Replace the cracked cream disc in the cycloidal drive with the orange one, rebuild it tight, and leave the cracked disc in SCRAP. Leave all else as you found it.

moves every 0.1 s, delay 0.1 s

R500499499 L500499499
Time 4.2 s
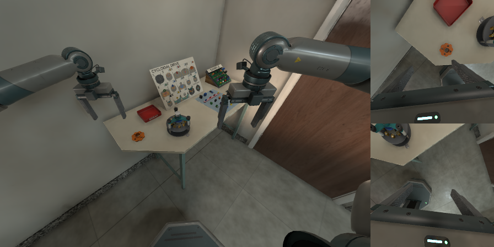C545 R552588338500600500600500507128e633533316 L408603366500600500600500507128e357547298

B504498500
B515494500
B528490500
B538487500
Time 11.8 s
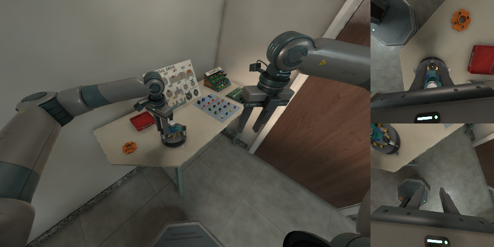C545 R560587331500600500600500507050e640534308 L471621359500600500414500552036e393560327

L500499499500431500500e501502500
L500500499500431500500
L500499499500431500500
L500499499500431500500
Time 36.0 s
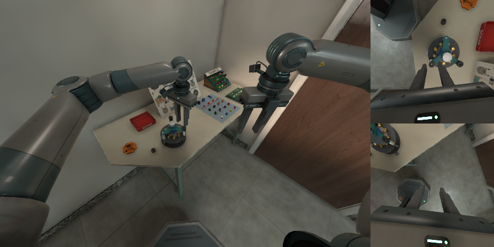C545 R560588331500600500600500507050e640534308 L497611365500600500428500569037e418552336

L500524500
L499519499
L499512499e498506499
L499507499e501504500
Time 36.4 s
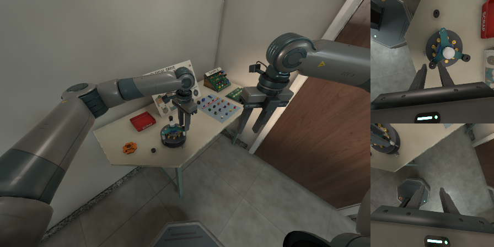C545 R560588331500600500600500507050e640534308 L499620366500600500438500578037e420558336

L499503499e500500500
hold
hold
hold
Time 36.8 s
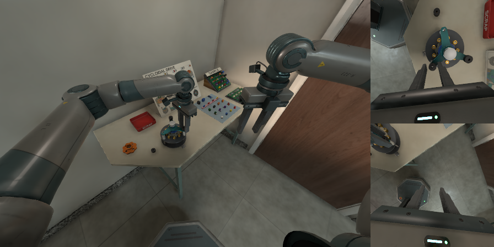C545 R560588331500600500600500507050e640534308 L499622366500600500438500578037e419558336

L499498499500476500463
L499498499500453499500
L500498499500436499500
L500498499500432499500
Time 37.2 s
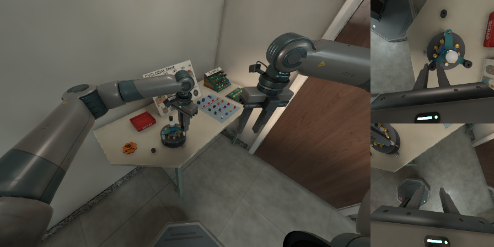C545 R560588331500600500600500507050e640534308 L499622366500600500421500561024e419558336

L500498499500431500500e502503500
L500498499500430500500
L500498499500430499500
L500498499500431499500
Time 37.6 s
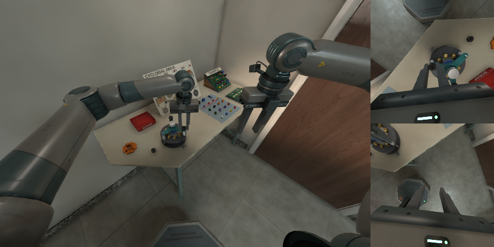C545 R560588331500600500600500507050e640534308 L499622366500600500402500481024e420560336

L500498499500431499500e501503500
L500498499500431499500
L500498499500431499500
L500498499500431500500
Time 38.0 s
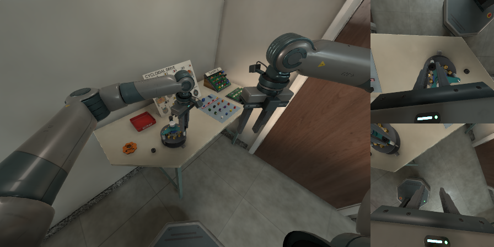C545 R560588331500600500600500507050e640534308 L499622366500600500450500414024e420561336

L500498499500431500500
L500498499500431500500e502504500
L500498499500430500500
L499498499501430500500
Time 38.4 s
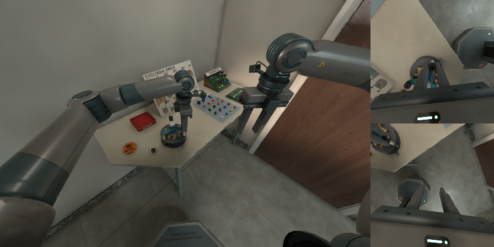C545 R560588331500600500600500507050e640534308 L499622366500600500532500405024e420564335

L499498499501431500500
L499498499500431500500
L500498498500431500500e503505500
L500498498500431500500
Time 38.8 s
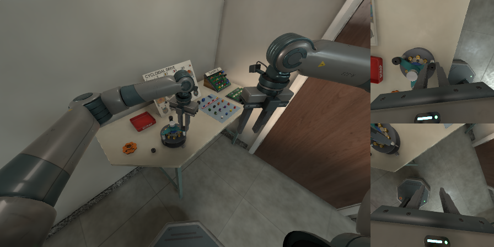C545 R560588331500600500600500507050e640534308 L499622366500600500592500462024e420566335

L500498498500431500500
L500498498500431500500
L500498498500431500500
L500498498500431500500e504506500
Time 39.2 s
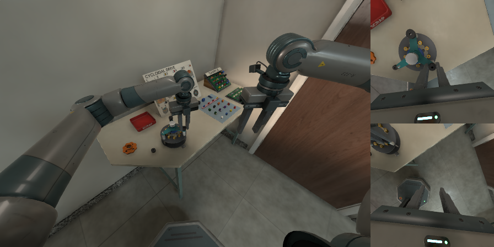C545 R560588331500600500600500507050e640534308 L499622366501600500594499535024e421568335

L500498498499434500500
L500498498499469500500e498483502
L500498498499515500510e496470503
L500498498500551500508
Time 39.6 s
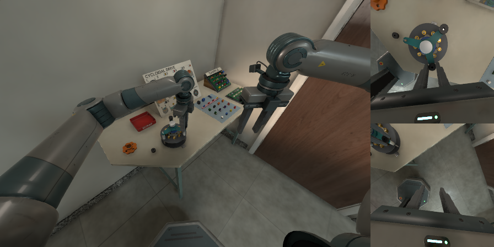C545 R560588331500600500600500507050e640534308 L499622366500600500536500593024e421569335

L499498499500565500500e498485501
L498499500500569500500
L498499500500569500500
L498499499500569500500
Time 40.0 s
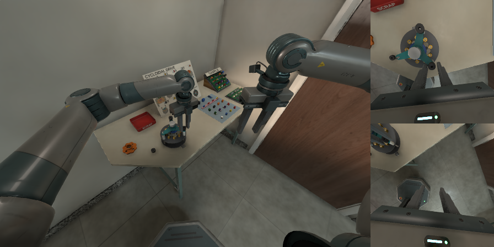C545 R560588331500600500600500507050e640534308 L499622366500600500588500548032e419561336

L499499499500569500500e502495501
L499499499500569500500
L499499499500569500500
L499499499500569500500
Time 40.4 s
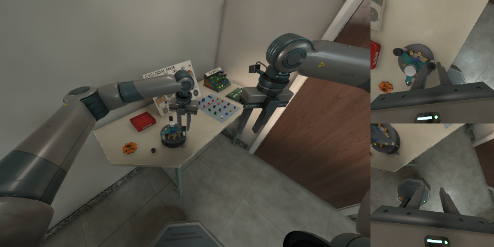C545 R560588331500600500600500507050e640534308 L499622366500600500594500466032e419560336

L499499499500569500500e500496500
L499499499501569500500
L499499499501569500500
L499499499500570500500
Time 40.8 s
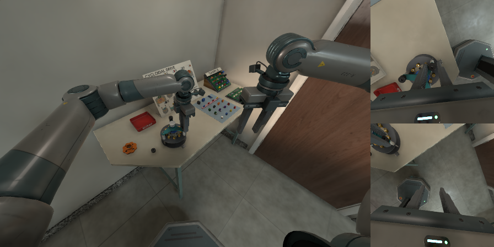C545 R560588331500600500600500507050e640534308 L499622366500600500536500407032e419558336

L499499499500570500500
L500499499500569500500e500495500
L500499499500569500500
L499498499500569500500
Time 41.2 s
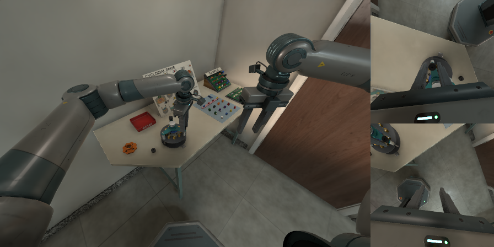C545 R560588331500600500600500507050e640534308 L499622366500600500453500412032e419558336

L499499499500569500500
L499499499500569499500
L499499499500569499500e500499500
L499499499500569499500
